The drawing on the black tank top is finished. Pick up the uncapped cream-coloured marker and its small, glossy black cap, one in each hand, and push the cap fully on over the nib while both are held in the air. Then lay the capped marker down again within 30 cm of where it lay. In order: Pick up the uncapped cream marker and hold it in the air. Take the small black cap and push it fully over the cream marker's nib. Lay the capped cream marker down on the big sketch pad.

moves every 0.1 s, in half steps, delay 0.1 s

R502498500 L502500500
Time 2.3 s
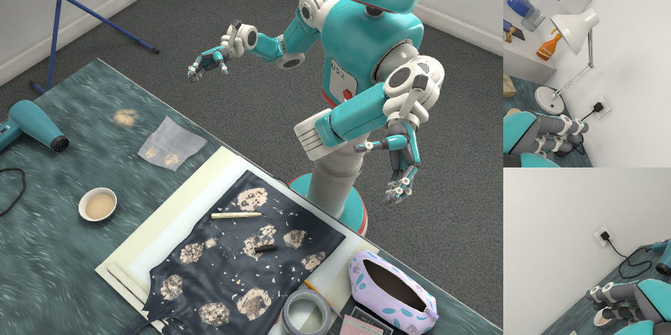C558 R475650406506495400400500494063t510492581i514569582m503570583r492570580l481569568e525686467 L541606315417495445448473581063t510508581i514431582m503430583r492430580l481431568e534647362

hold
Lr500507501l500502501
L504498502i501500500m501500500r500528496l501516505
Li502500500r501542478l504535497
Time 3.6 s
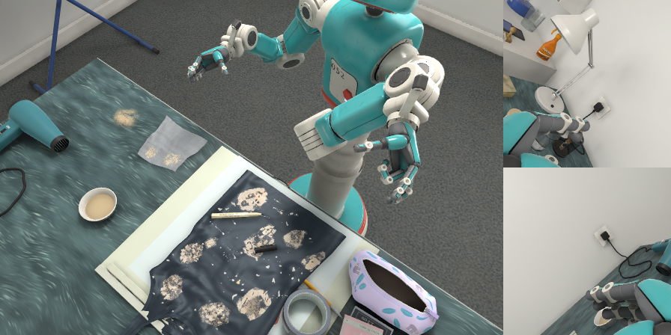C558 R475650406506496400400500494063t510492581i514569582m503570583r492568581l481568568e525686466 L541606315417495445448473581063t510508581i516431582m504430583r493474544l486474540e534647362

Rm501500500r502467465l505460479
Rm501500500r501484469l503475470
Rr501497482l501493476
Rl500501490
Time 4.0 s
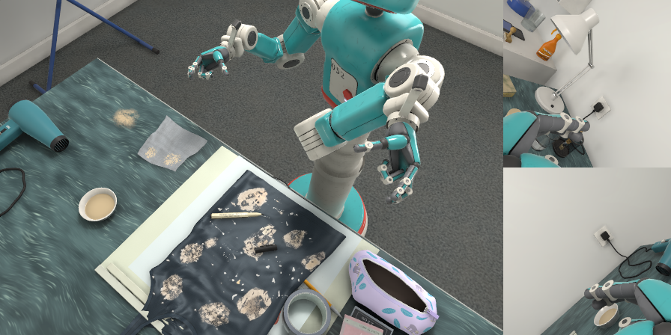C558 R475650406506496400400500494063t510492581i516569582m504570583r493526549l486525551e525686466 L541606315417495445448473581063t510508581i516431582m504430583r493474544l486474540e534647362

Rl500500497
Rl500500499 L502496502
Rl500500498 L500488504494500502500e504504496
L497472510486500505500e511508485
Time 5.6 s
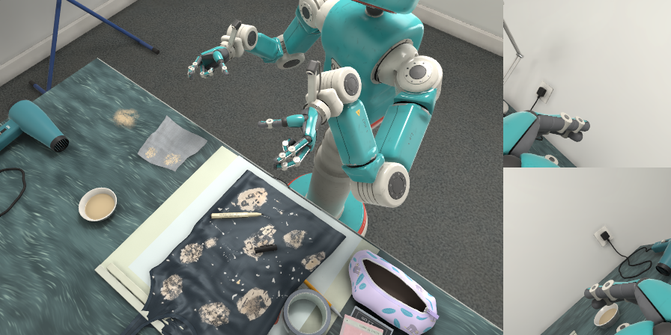C558 R475650406506496400400500494063t510492581i516569582m504570583r494527544l486526539e525686467 L506619332405513470471505595063t510508581i516431582m504430583r493474544l486474540e562653337

L526642468527482464500e559498485
R502500502 L536616473524480470500e545494491
L535584479518482477500e530498496
L525550488511488485500e520500496
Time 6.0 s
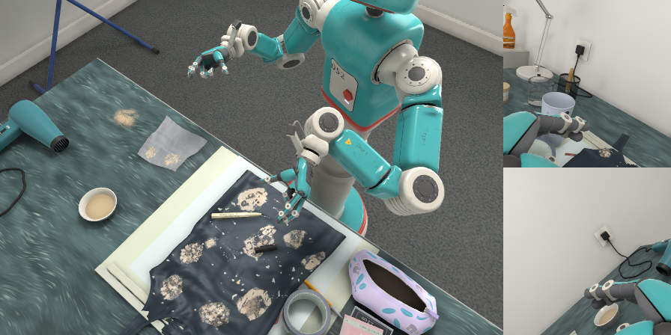C558 R475650406506496400400500494063t510492581i516569582m504570583r494527544l486526539e525686467 L509650325417543465460496592063t510508581i516431582m504430583r493474544l486474540e575653334

L514522495
hold
L500498502500500500500
L500498504
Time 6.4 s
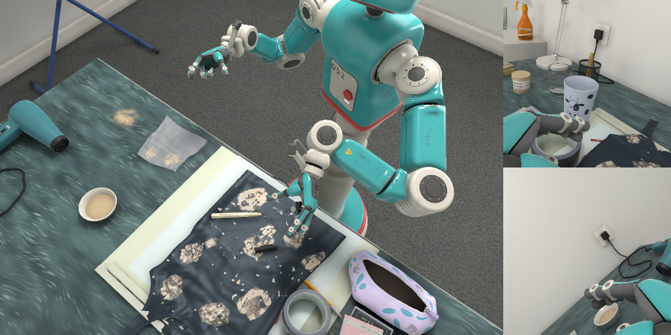C558 R475650406506496400400500494063t510492581i516569582m504570583r494527544l486526539e525686467 L513657323422550463455495589063t510508581i516431582m504430583r493474544l486474540e578652333

hold
R502498500
R502498498502498502500 L502498502500500498500
R504498494504494506500 L502498502502502494500
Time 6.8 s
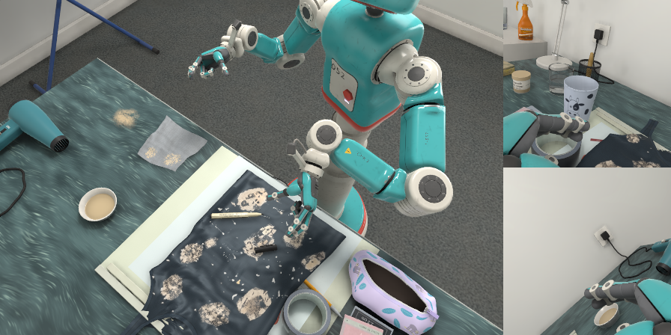C558 R475650405506496400400500494063t510492581i516569582m504570583r494527544l486526539e525686466 L513657323422550463455495589063t510508581i516431582m504430583r493474544l486474540e577653333

R505500488507490510500 L500496502501504492500
R504500478511486515500 L500496500503504488500
R506498471515482519500 L500496500503504484500
R507498465518480521500 L502498502503506482500
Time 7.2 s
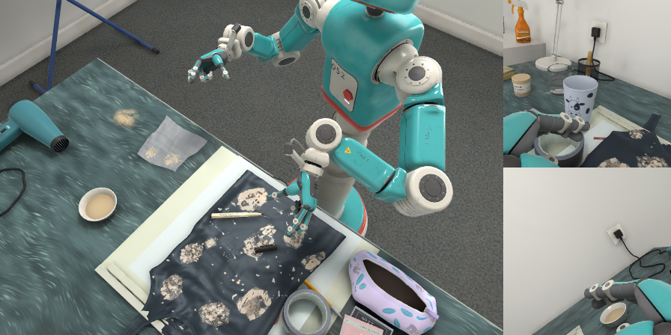C558 R476650401515504401401492485063t510492581i516569582m504570583r494527544l486526539e522684467 L513657323425557466457497590063t510508581i516431582m504430583r493474544l486474540e577652333

R507498463520478523500 L502498502504506480500
R507498461520476523500 L500496500504506478500
R507498461520476523500 L500496500504506478500
R509496461518478525500 L500496502502506480500
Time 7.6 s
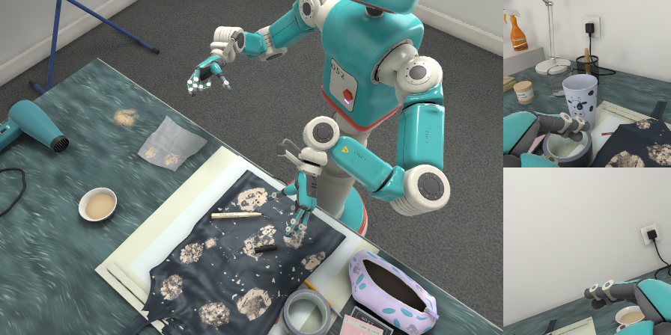C558 R477651393529521407408480467063t510492581i516569582m504570583r494527544l486526539e512679467 L513657323434569471460501592063t510508581i516431582m504430583r493474544l486474540e575650333

R509496461518478525500t500503501i500498501m500498500 L502496502502508480500t500497501i500502501m500502500
R509498461520476523500t500514501i500486501m500488500 L502498502504508478500t500486501i500514501m500512500
R509498461520476523500m500488500 L500498500504506478500m500512500
R509498459520476525500t500510500m500488500 L500496502504506480500t500490500m500512500
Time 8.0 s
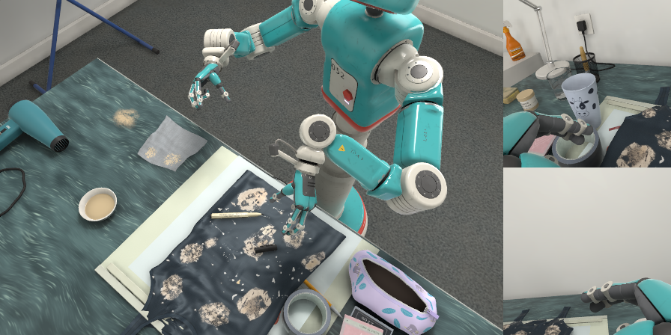C558 R479651385539540417419471448051t510500583i516561584m504563583r494527544l486526539e503674463 L513657324444579476466504594051t510500583i516439584m504437583r493474544l486474540e573648333

R509498459520478525500t500508499i500492499m500488500 L500496502504506480500t500492499i500508499m500512500
R509500461520478523500t500505500i500495500m500493500 L500498500504506480500t500498500i500500499m500502500l500500499
R511502461520476523500t501516497i499493499m500493498r500500499 L500498502504506480500t501484497i499508499m500508498r500500499e488480499
R511504459520476525500t500505500i500495500m500496500r499500500 L500498502502506478500t500495500i500505500m500504500
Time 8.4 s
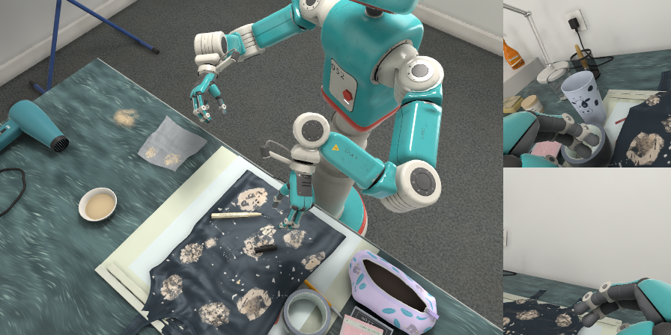C558 R480652376543559431435467431030t510510582i516551583m504550583r494527544l486526539e496668454 L512657324456588481471506595034t510491582i516447583m504448583r493474544l486474539e570646333

R511504459518476525500t500502500i500498500m500498500 L502496500502506478500e490476499
R511506461518478523500t501515496i499490498m500491498r500500499l500500499 L500498502504508480500t501487497i500507499m500507499
R511508461520478523500t500499500i500499500m500499500r501500500l501500500 L500496502504508480500t500501500i500500501m500501500e488476501
R511510459520478523500 L500498502504506480500i500499500m500499500
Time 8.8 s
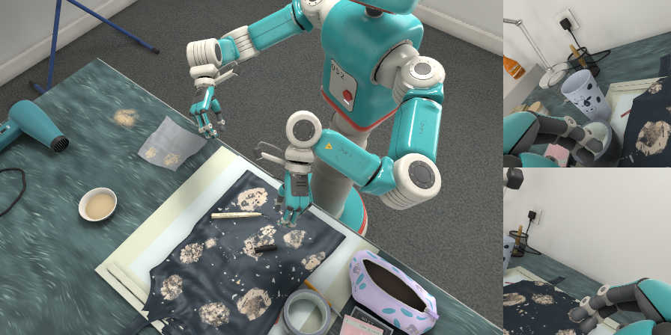C558 R482654367542575449454469417010t511523580i515543582m504543581r493527543l486526539e492662444 L512657324470594485477508597013t511479581i516455582m504455582r493474543l486474539e568642333

R511510459520476523500r500500501 L500498502504506480500e486476503
R511510461520476525500 L500498502503506482500i500499500
R511508461520478525500i500501500 L502496502501504486500
R511510461518478523500 L502498504501502490500e490490503
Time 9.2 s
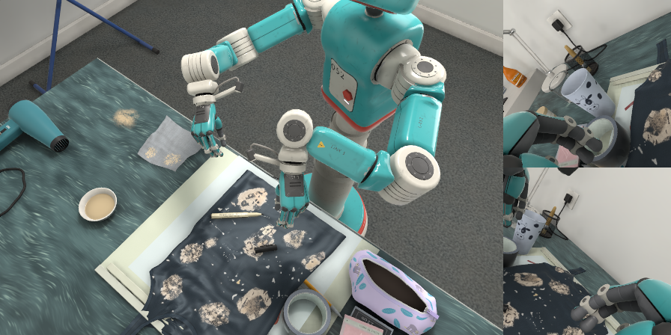C558 R484656358535588468475476406021t510515582i516546583m504546582r494527544l486526539e491655433 L512657323483598488483509598022t510485582i516453583m504453582r493474543l486474539e566637333

R511510461518476523500 L500498502502502494500
R511510463518478523500 L500498502
R511508465518480521500
R512506473515482519500 Le494492502
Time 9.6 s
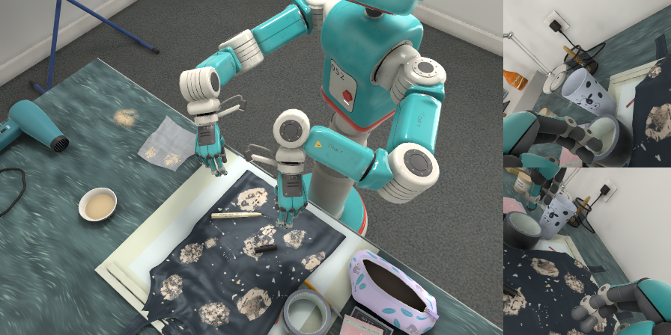C558 R485659350523596486494487401021t510515582i516547583m504546582r494527544l486526539e494647421 L512657323487599489484509598023t510485582i516452583m504453582r493474543l486474539e565635333

R510506479511486515500
R507504487507490510500 L500498504500500500500
R504502496504496506500 L500500504
R504500502502498502500
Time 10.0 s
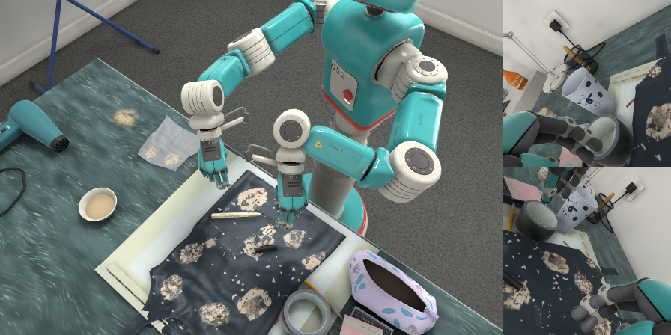C558 R486660345515599496504495400021t510515582i516547583m504546582r494527544l486526539e500639412 L512657323487599489484509598023t510485582i516452583m504453582r493474543l486474539e565634333

hold
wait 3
L502498504
L502498506
R503498508 L502496506
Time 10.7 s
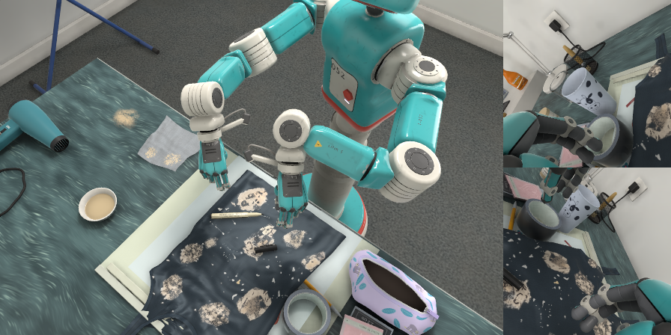C558 R486661344515599497505496400021t510515582i516547583m504546582r494527544l486526539e501638410 L513657324487599489484509598023t510485582i516452583m504453582r493474543l486474539e565634333

hold
L502498504
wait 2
R504502506e500500498 L500502504e494506500
R504514506e500516496 L500514504e494518502
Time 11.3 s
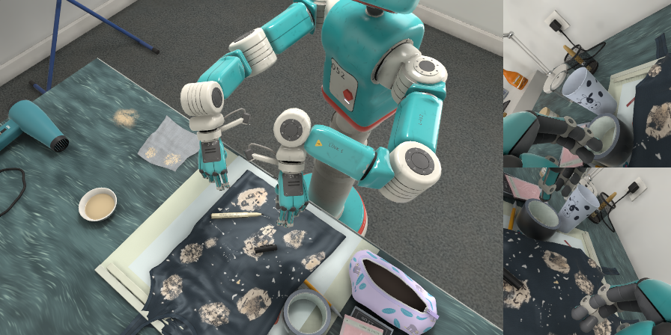C558 R486660345515599497505496400021t510515582i516547583m504546582r494527544l486526539e501638411 L513657324487599489484509598023t510485582i516452583m504453582r493474543l486474539e565634333

R502530506e502540494 L500528502500500498500e494532498
R502544506e501556492 L500542502e494540498
R503554508e502566494 L502554502e496546496
R502546506e500556494 L502546504e498540496
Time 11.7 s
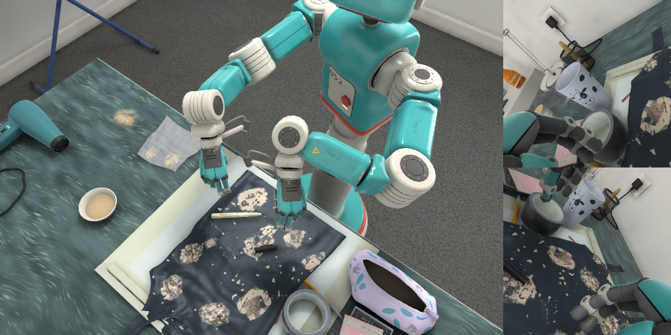C558 R486667344515599496505496400021t510515582i516547583m504546582r494527544l486526539e500646410 L513663324488599489484509598023t510485582i516452583m504453582r493474543l486474539e564640333

R502542506e500550494 L502540504e496540496
R502538506e500548494 L500538504e496538496
R504538506e500550494 L500538504e496538496
R504532506e500546494 L502530504e496534496
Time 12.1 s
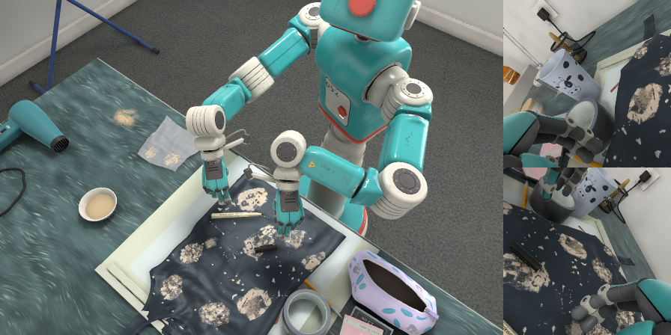C558 R486677344515599496505496400021t510515582i516547583m504546582r494527544l486526539e500659410 L513673324488599489484509598023t510485582i516452583m504453582r493474543l486474539e564649332

R504516506e499534492 L502518504e496526498
Re502512494 L502504504
R502498506
hold
